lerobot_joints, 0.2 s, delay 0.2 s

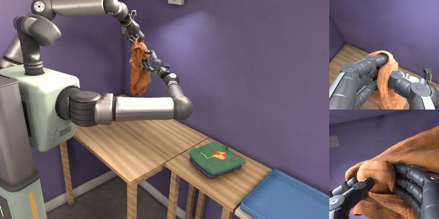R joints 87 53 -95 91 30 33 -79, 668 -99 445, 28 90 34, 10 33 -94, 35, tips 0 -25 143, 23 27 146, 0 27 146, -23 27 146. L joints 152 -9 -120 67 -68 24 -98, 649 -65 533, 74 4 -67, 8 -100 3, 0, tips 0 5 143, 23 -2 144, 0 -13 147, -23 -3 144. Torso joints 673. Base. Camera -514 -851 788, 80 41 -43, 48 -87 6
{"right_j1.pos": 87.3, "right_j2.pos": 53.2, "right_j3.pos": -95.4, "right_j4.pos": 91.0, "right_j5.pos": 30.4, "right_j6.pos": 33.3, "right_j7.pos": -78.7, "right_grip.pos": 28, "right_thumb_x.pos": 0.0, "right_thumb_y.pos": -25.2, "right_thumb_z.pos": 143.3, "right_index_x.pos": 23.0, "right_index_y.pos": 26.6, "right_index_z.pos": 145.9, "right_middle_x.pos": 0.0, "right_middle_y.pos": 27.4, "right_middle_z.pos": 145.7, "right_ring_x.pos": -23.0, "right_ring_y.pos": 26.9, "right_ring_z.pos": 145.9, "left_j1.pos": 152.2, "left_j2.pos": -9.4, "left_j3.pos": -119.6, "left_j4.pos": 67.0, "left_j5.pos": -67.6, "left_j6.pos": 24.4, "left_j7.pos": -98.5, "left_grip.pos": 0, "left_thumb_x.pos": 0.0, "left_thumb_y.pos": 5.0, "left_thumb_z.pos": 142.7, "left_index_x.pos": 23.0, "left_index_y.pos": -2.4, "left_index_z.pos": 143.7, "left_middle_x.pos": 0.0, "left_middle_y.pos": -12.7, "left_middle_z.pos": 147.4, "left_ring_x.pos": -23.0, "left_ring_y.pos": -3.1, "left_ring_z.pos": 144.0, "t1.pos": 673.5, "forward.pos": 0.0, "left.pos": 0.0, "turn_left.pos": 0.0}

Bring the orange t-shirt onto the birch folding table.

{"right_j1.pos": 87.3, "right_j2.pos": 53.2, "right_j3.pos": -95.4, "right_j4.pos": 90.9, "right_j5.pos": 30.4, "right_j6.pos": 33.3, "right_j7.pos": -78.8, "right_grip.pos": 12, "right_thumb_x.pos": 0.0, "right_thumb_y.pos": -14.7, "right_thumb_z.pos": 141.5, "right_index_x.pos": 23.0, "right_index_y.pos": 17.6, "right_index_z.pos": 144.4, "right_middle_x.pos": 0.0, "right_middle_y.pos": 18.3, "right_middle_z.pos": 144.1, "right_ring_x.pos": -23.0, "right_ring_y.pos": 17.8, "right_ring_z.pos": 144.4, "left_j1.pos": 152.2, "left_j2.pos": -9.3, "left_j3.pos": -119.6, "left_j4.pos": 67.0, "left_j5.pos": -67.6, "left_j6.pos": 24.4, "left_j7.pos": -98.4, "left_grip.pos": 0, "left_thumb_x.pos": 0.0, "left_thumb_y.pos": -2.5, "left_thumb_z.pos": 138.3, "left_index_x.pos": 23.0, "left_index_y.pos": -2.8, "left_index_z.pos": 144.1, "left_middle_x.pos": 0.0, "left_middle_y.pos": -1.4, "left_middle_z.pos": 143.2, "left_ring_x.pos": -23.0, "left_ring_y.pos": -3.0, "left_ring_z.pos": 143.4, "t1.pos": 673.5, "forward.pos": 0.1, "left.pos": 0.1, "turn_left.pos": 0.0}
